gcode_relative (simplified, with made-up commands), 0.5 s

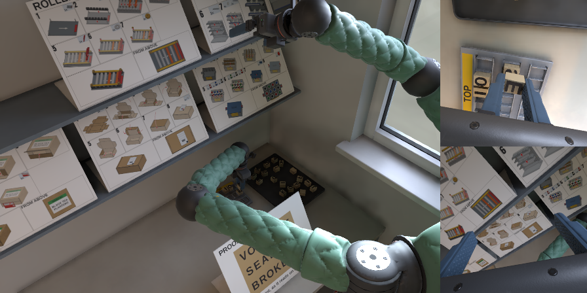R 588 441 945, 69 52 -51, 29 -84 -46, 110. L 847 437 79, 0 0 -100, -93 -36 0, 25. Base. Camera -373 643 1442, 74 -8 -67, -15 -99 -5

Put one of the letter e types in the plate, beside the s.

T1 G91 G1 X0.8 Y-0.9 Z0.0
T2 G91 G1 X-6.1 Y18.9 Z-7.3 A0.1 B-0.2 C2.7 S0.0
